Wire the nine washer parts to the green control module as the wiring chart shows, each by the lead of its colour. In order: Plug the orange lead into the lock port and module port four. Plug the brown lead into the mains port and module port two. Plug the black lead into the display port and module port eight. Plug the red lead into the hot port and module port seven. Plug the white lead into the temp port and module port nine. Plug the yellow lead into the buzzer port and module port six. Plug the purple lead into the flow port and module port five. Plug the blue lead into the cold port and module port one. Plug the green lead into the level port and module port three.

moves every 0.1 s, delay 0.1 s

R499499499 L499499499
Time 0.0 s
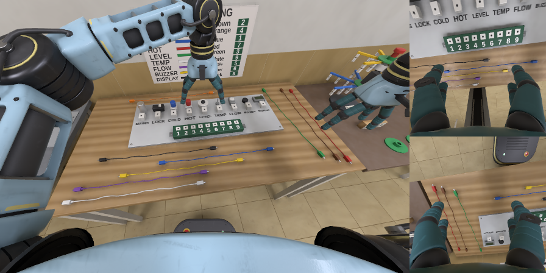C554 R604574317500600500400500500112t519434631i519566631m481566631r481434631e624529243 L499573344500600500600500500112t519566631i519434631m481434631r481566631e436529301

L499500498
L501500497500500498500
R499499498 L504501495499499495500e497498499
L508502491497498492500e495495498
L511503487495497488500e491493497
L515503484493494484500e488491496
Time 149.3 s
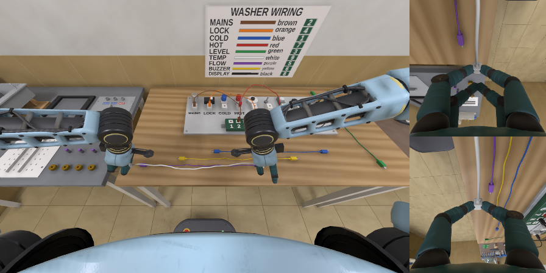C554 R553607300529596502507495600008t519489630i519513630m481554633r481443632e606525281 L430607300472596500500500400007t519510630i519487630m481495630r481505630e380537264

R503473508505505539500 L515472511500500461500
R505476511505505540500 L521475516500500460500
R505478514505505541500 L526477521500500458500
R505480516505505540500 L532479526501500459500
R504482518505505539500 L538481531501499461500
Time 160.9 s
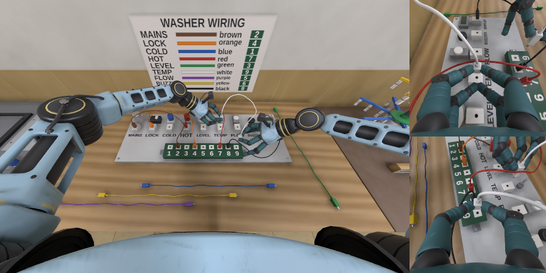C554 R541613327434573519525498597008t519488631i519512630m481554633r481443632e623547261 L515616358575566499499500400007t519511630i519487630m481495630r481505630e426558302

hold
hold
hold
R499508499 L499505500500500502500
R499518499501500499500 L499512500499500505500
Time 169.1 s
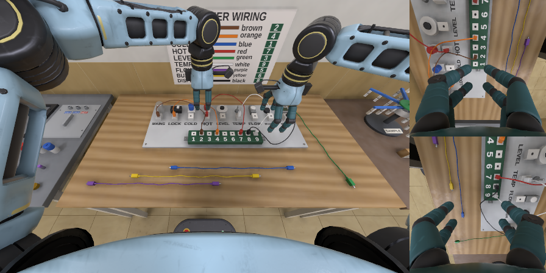C554 R556582328500600500501500600080t519451631i519548631m481548631r481452631e610525274 L499581345500600500500500400020t519518631i519482631m481482631r481518631e441515295

R499499491500500497500t500505500i500497500m500496500r500503500 L489499492500500501500
R498499483500500494500t500513500i500488500m500487500r500511500 L478499485500500503500
R497499473500500489500t500513500 L465499476500500505500
R495500467500500484500t500513500i500488500m500488500r500511500 L455499470500500507500e467483484
R494502465500501479500t500512500i500488500m500488500r500511500 L448500465500500510500e466481480
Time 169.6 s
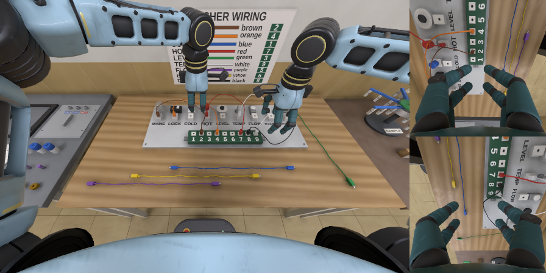C554 R556582322509600500501500600059t519464631i519539631m481538631r481461631e610523273 L491581340497600500500500400020t519518631i519482631m481482631r481518631e432511291

R494504466499501477500t500512500i500488500m500488500r500512500 L443500462499500513500e468481478
R494506469499501475500t500512500i500488500m500488500r500512500 L441501461499499516500e467487480
R495509472499501475500t500505500i500488500m500488500r500513500 L441503460499499518500e469493483
R495512475499500475500t500504500i500494500m500495500r500506500 L441505460499499521500e471499486
R494517477499500476500t500503500i500495500m500495500r500506500 L442507460499499523500e476502489
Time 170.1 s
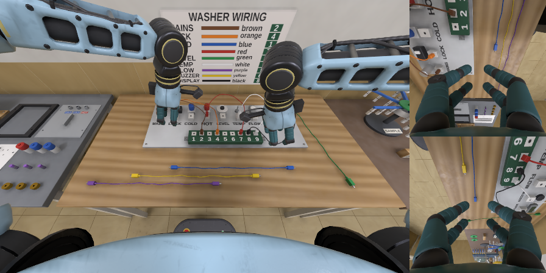C554 R555584309543590499502500600027t519479631i519522631m481521631r481477632e598516281 L466582325476597501500501400020t519518631i519482631m481482631r481518631e417506283

R495524480499501477500t500506499i500492498m500493498r500508498 L443510460499499526500
R495531482500501479500t500502500i500498500m500498500r500503500 L445515461499499528500
R497538485500500483500t500505498i500491497m500492497r500509497e455512528 L448525463499499529500e499508506
R497542487500500487500t500499501i500502501m500502501r500499501 L454536466499499527500e505515517
R498545490500500492500m500502501 L461548471499500523500e511523526
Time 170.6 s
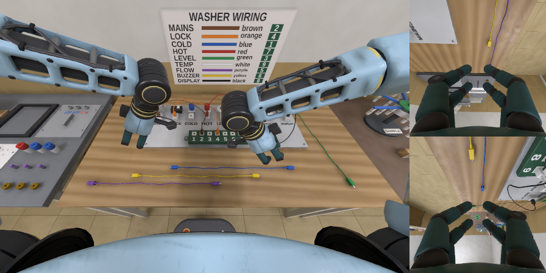C554 R554596302569572498502500600013t519485630i519514630m481515630r481486630e579518294 L442589309442581500501501400020t519518631i519482631m481482631r481518631e413508282

R499545492500500496500i500504501r500496501 L468556476499500518500e510534531
R500542494 L477557482499500511500e501545530
R500538495500500500500 L484554486e493549524
R500531496 L489546490e490545517
R500524496 L493537493e490538511
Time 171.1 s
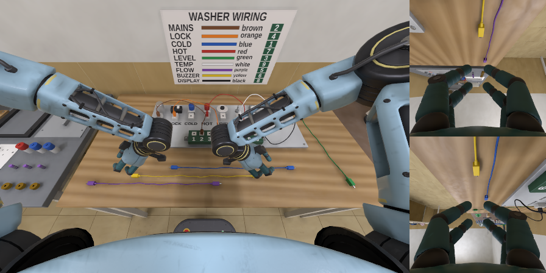C554 R553615299574568498503500600019t519482631i519518631m481518631r481482631e570528300 L430612300427568499501500400020t519518631i519482631m481482631r481518631e414525293

R500514497 L496523496
R501507498
hold
hold
hold
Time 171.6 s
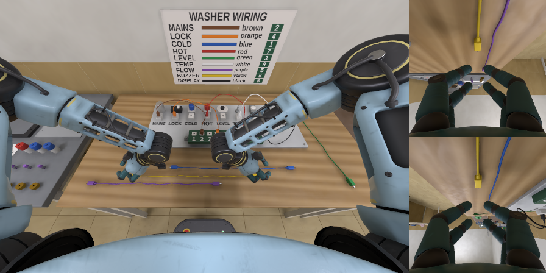C554 R553620298573568498503500600019t519482631i519518631m481518631r481482631e570531301 L428620299427568499501500400020t519518631i519482631m481482631r481518631e412531295

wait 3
L501499499
L502499499
hold
R501500500
hold
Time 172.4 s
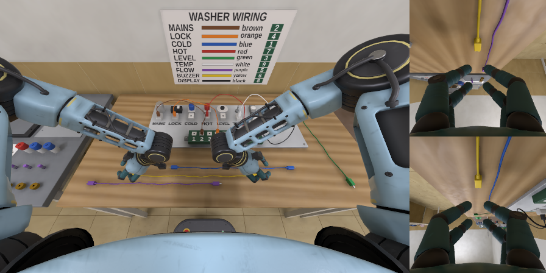C554 R554620298573568498503500600019t519482631i519518631m481518631r481482631e570531301 L429620299427568499501500400020t519518631i519482631m481482631r481518631e412531295

hold
hold
R500508499 L501509499500501500500
R500517500500499500500 L501518499
R501524500 L501525499501502500500e503523507
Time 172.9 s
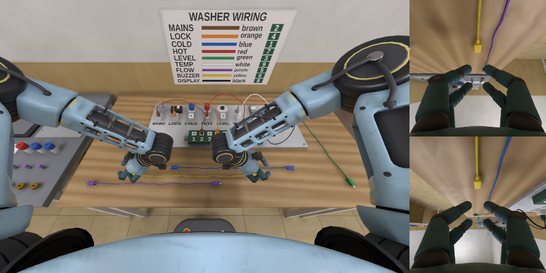C554 R554622299573568498503500600019t519482631i519518631m481518631r481482631e569533302 L429622299427568499501500400020t519518631i519482631m481482631r481518631e413533296

R501526500 L501526500e500527506
R500522500 L501522499e499524504
R500518499e498517503 L501517499500500500500
Re502512502 L501510498
L500505499
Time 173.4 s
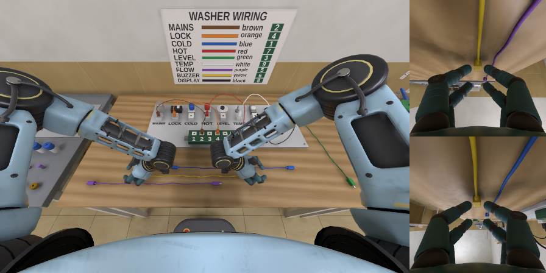C554 R554631299574568498502500600019t519482631i519518631m481518631r481482631e567540303 L429631299427568500500500400020t519518631i519482631m481482631r481518631e414541298

hold
R500501499 L500500499
R500500499
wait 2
R500500499t500506500i500495500m500495500r500505500 Lt500495500i500504501m500505500r500494500
R500501498
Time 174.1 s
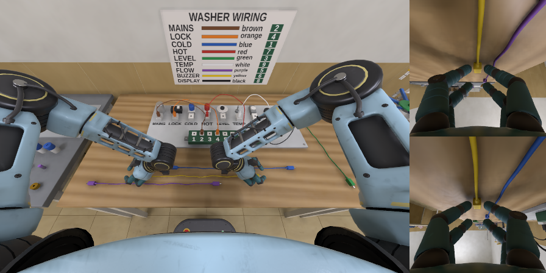C554 R554632299573568499502500600017t519484631i519517631m481517631r481483631e567541303 L429632299427568500500500400018t519517631i519482631m481483631r481517631e414542298

Rt500506500m500495500r500505500 Lt500495500i500504500m500505500r500494500
Rt500501500i500500501m500495500r500505500 Lt500496500i500506500m500505500r500496500
Ri500500499m500495500r500505500 Lt500492496i500514494m500513494r500487494
Ri500500499m500495500r500505500 L500500500t500484492i500526487m500524487r500476486
Rm500495500r500505500 Lt500482490i500528483m500524485r500475484
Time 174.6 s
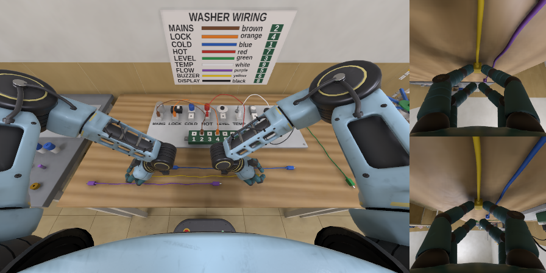C554 R554632298573568499502500600012t519487632i519516631m481509631r481490631e567541303 L429632299427568500500500400009t519512630i519487631m481494629r481505629e414542298

Rm500495500r500505500 Lt500485493i500525486m500519489r500481489
Rt500507498i500492498m500493497r500507497 L500500499m500518489
R500500499t500516492i500478490m500480488r500520488 Lt500485493i500526486r500481489
Rt500523487i500467481m500470478r500530478
R500501499t500523486i500465478m500468476r500532476 L500501499
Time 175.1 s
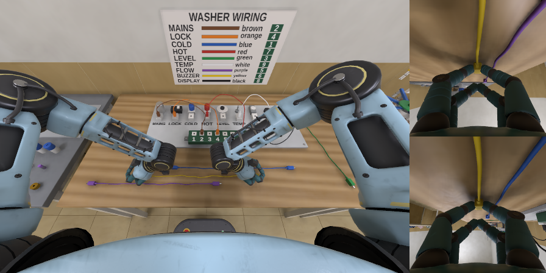C554 R554632298573568499502500600008t519491630i519514631m481505630r481495630e567541303 L429632299427568500500500400008t519511630i519487631m481494628r481505628e414542298

Ri500464477
Rt500521488
L500500499
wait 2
L500501499
L500502499
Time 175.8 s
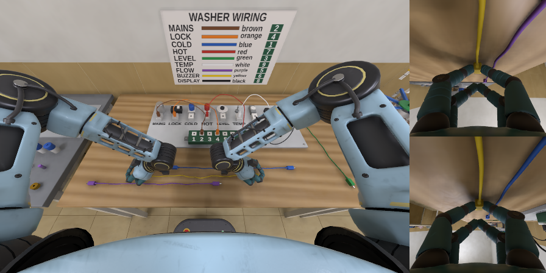C554 R554632299573568499502500600007t519491630i519514631m481505630r481495630e567541303 L429632299427568500500500400008t519511630i519487631m481494628r481505628e414542298

hold
L500502499
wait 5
Lt500486494m500490502r500510502
Lm500487503r500512503
Lm500486504r500514504
Lm500486504r500514504
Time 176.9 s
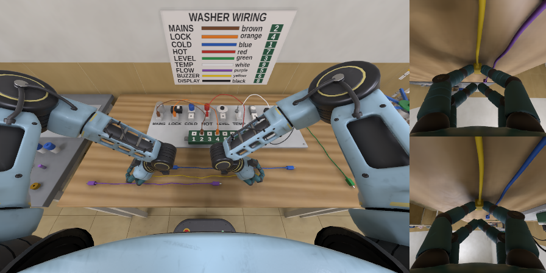C554 R553632299573568499502500600007t519491630i519514631m481505630r481495630e567541304 L429633300427568501500500400008t518511630i519487631m481486630r481512630e414542299

Lm500485503r500515503
Lm500485502r500515502
Lm500485501r500515501
Rt500520489i500464476 Lm500485500r500515500
Lm500485500r500515500
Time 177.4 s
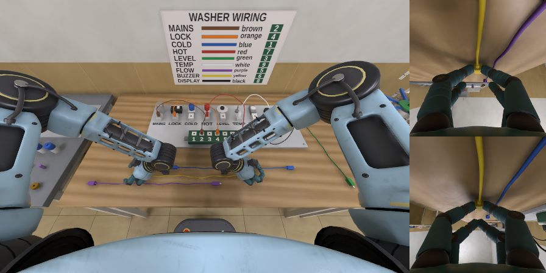C554 R553632299573568499502500600007t519491630i519514631m481505630r481495630e567541304 L429633300427568501500500400008t518511630i519487631m481466634r481533634e414542299

Lm500485499r500515499
Lm500488499r500515498
Lm500490499r500515497
hold
hold
